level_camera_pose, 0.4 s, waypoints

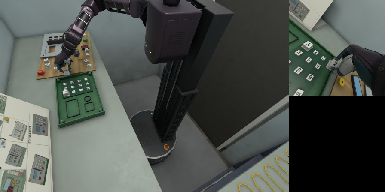R -412 549 622, 0 100 0, -92 0 -40, 11, tips 13 22 104, 13 55 105, 6 37 54, -8 33 49, -18 34 44. Base. Camera 1501, 5 77 64, 100 -7 0
R397637405500600500408500460011t500500500i500500500m500500500r500500500l500500500 B500500500

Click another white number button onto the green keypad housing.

R397645386500600501409500459000t501514496i502487495m500501499r500501499l500501499
